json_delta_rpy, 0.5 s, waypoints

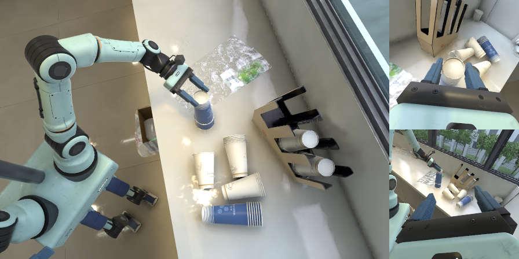R 265 -70 396, 23 96 -16, 89 -14 43, 94. L 265 535 228, 86 -3 -50, -3 -100 0, 53. Camera 545 213 1009, -27 25 -93, 84 53 -10

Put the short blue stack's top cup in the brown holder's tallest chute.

{"left": {"position": {"x": 2.2, "y": 0.4, "z": 101.0}, "rotation": {"roll": 0.2, "pitch": -0.2, "yaw": 0.0}, "grip": 0.53}}
